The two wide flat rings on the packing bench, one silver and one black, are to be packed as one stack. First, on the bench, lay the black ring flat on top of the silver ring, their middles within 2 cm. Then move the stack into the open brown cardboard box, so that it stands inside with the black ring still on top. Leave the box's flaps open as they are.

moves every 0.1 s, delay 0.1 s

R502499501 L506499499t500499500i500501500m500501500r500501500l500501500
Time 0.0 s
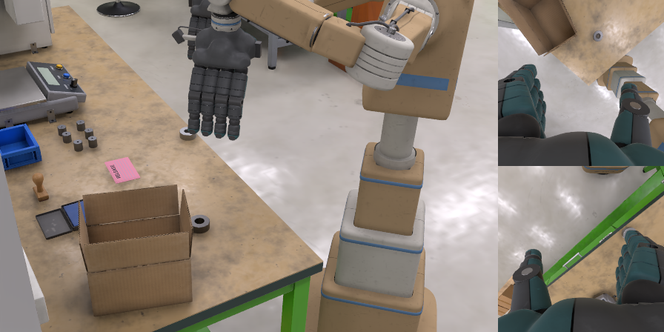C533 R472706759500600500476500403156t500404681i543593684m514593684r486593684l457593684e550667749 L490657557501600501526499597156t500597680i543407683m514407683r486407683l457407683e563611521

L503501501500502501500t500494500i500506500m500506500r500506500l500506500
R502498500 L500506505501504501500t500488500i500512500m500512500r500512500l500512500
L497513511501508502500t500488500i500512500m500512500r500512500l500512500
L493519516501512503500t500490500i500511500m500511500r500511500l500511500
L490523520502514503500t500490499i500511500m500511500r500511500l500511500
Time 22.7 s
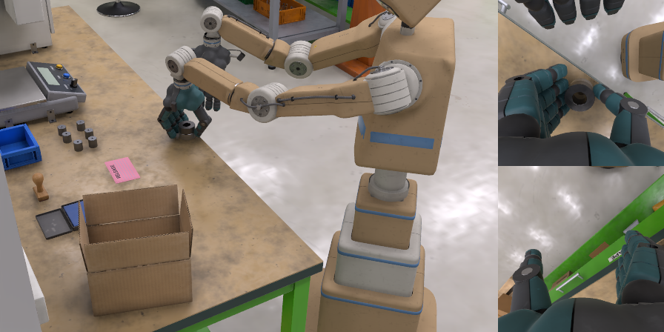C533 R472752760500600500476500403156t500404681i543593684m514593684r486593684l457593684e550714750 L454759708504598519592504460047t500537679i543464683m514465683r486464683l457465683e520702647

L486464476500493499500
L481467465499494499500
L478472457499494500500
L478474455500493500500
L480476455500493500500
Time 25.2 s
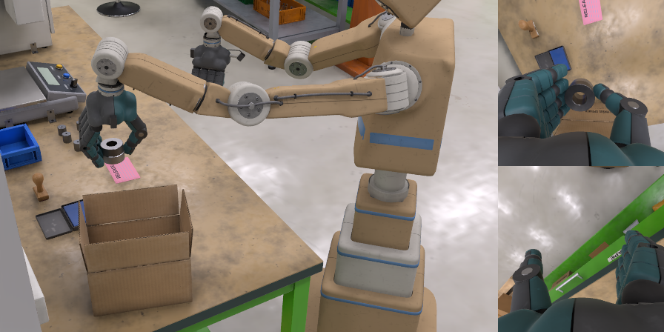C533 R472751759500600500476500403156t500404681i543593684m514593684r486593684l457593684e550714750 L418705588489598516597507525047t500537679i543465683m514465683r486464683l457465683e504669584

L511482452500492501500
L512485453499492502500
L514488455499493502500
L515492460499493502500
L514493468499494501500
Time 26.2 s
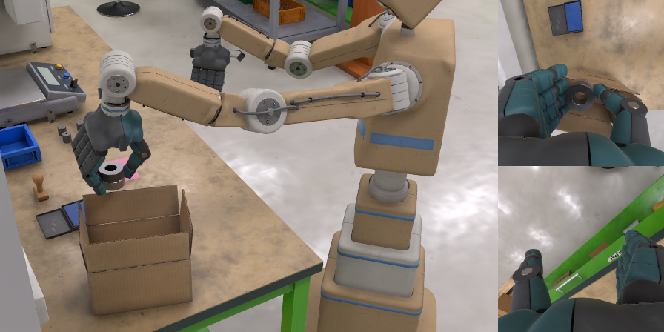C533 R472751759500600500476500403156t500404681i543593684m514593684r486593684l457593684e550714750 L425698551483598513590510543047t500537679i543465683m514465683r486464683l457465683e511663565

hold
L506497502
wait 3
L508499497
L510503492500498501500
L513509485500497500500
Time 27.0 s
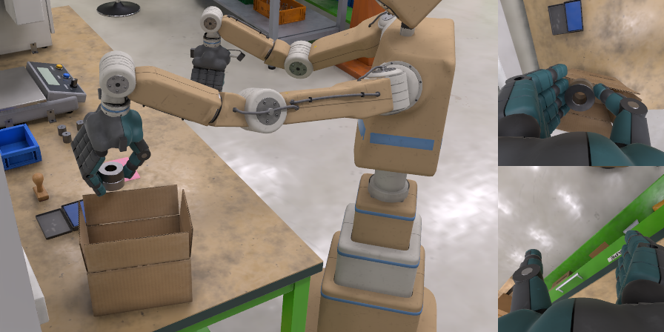C533 R472751759500600500476500403156t500404681i543593684m514593684r486593684l457593684e550714750 L425698550483598513590510543047t500537679i543465683m514465683r486464683l457465683e511663565

L514514481500497500500
L515520479500496499500
L515526479500496499500
L515530482501496499500
L514533486501495499500
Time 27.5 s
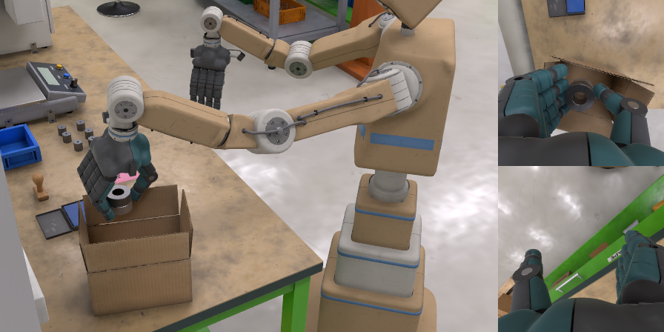C533 R472751759500600500476500403156t500404681i543593684m514593684r486593684l457593684e550714750 L430709540484598512587509548047t500537679i543465683m514465683r486464683l457465683e517673556

L512535492501495499500
L510536498501496499500
L509537503502495500500
L507537506503494501500
L506536506504493502500
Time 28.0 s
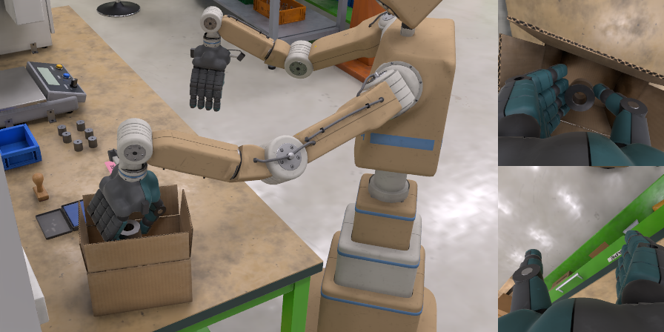C533 R472751759500600500476500403156t500404681i543593684m514593684r486593684l457593684e550714750 L435731536485598513583506556047t500537679i543465683m514465683r486464683l457465683e524687548

L505535506505492503500
L504530503505491504500
L504524501505490504500
L503518499504491504500
L503515499502493503500
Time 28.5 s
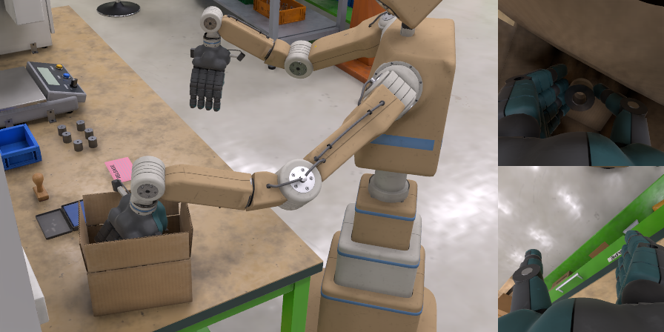C533 R472751759500600500476500403156t500404681i543593684m514593684r486593684l457593684e550714750 L436751538477596518573504568047t500537679i543465683m514465683r486464683l457465683e533699543

L503510500501495502500
L502506501500497501500
L502501500
L503501500t500485497i500507499m500507499r500509498l500507499
Lt500495500i500502500m500502500r500503500l500502500
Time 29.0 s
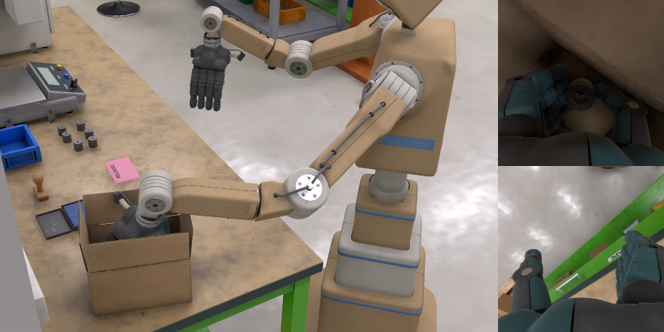C533 R472751759500600500476500403156t500404681i543593684m514593684r486593684l457593684e550714750 L436757538473595518567505574047t500537679i543465683m514465683r486464683l457465683e536703541

L502500500501500500500t500501500i500499500m500499500r500499500l500499500
Li500498500m500498500r500498500l500498500
Lt500501499i500497500m500497500r500497500l500497500
Lt500501499i500497500m500497500r500497500l500497500
L503500500t500504499i500495500m500495500r500494500l500494500
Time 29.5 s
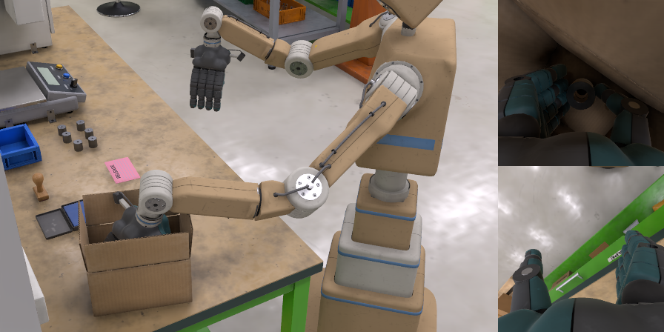C533 R472751759500600500476500403156t500404681i543593684m514593684r486593684l457593684e550714750 L436757538473595518567506574052t500541680i543463683m514463683r486463683l457463683e536703542

Lt500505500i500495500m500495500r500493500l500493500
Lt500506501i500495501m500495501r500495501l500492501
Lt500503501l500493501
hold
hold
L503492501500502501500l500495500
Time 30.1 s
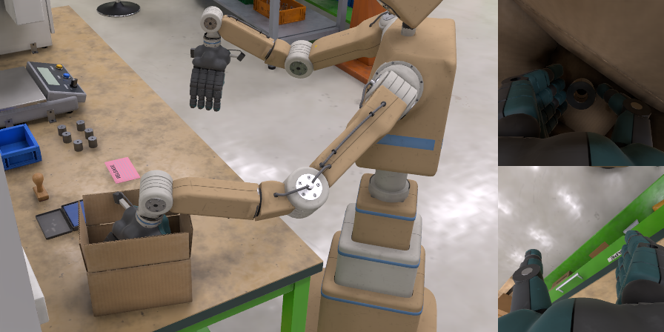C533 R472751759500600500476500403156t500404681i543593684m514593684r486593684l457593684e550714750 L436757538473594518567505574063t500546680i543457684m514457684r486457684l457457684e536703542

L502482501498505502500
L502471501494508504500l500498500
L503463501491511504500l500500499
L504455501490512504500l500501500
L503448501491511505500
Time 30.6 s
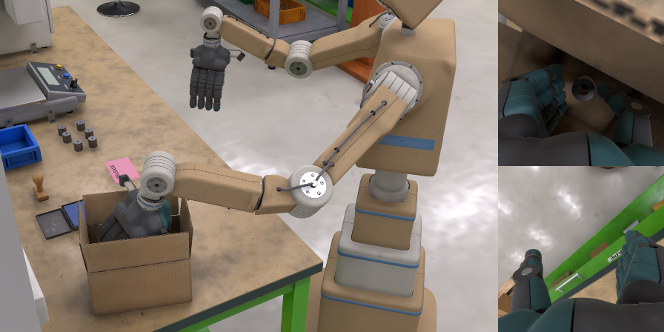C533 R472751759500600500476500403156t500404681i543593684m514593684r486593684l457593684e550714750 L436745538470595512576516563064t500546680i543456684m514456684r486456684l457456684e537700539

L502444501492509505500
L503443500493507504500
L503444500495506503500
L503444500496505503500
L504445501496504504500
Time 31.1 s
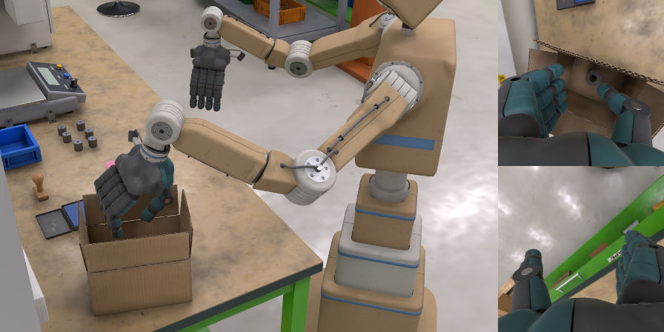C533 R472751759500600500476500403156t500404681i543593684m514593684r486593684l457593684e550714750 L436715538464593504582530548064t500546680i543457684m514457684r486457684l457457684e537688535

L505446502497503504500
L505452501498502503500
L505462501498501503500
L504473500499501502500
L504481500
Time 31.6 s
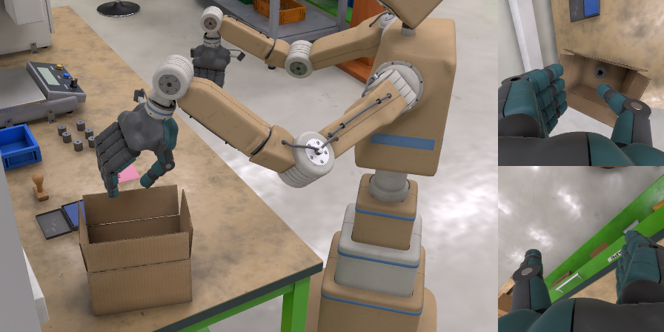C533 R472751759500600500476500403156t500404681i543593684m514593684r486593684l457593684e550714750 L437691538458591501582537542064t500546680i543457684m514457684r486457684l457457684e535677535

L503490501500500501500
hold
hold
hold
hold
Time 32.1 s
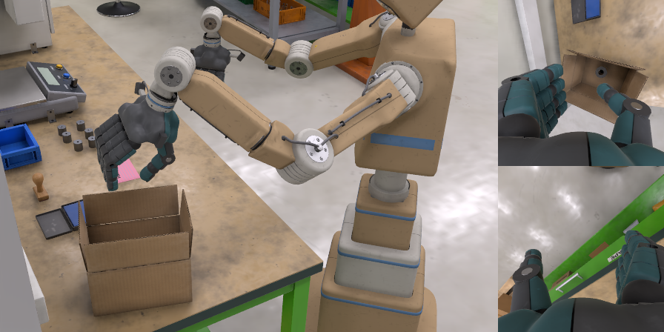C533 R472751759500600500476500403156t500404681i543593684m514593684r486593684l457593684e550714750 L437688538458591501582538542064t500546680i543457684m514457684r486457684l457457684e534675536

hold
hold
hold
hold
hold
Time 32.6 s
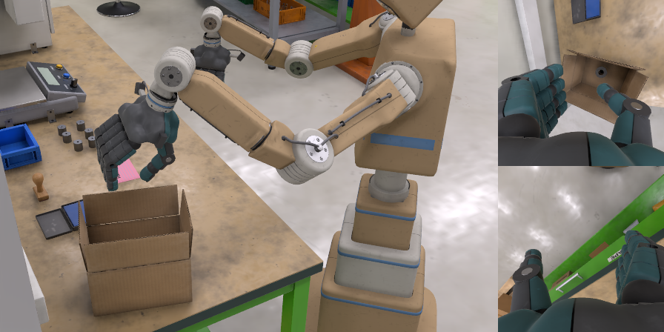C533 R472751759500600500476500403156t500404681i543593684m514593684r486593684l457593684e550714750 L437688538458591501582538542064t500546680i543457684m514457684r486457684l457457684e534675536

hold
hold
L503498501
done
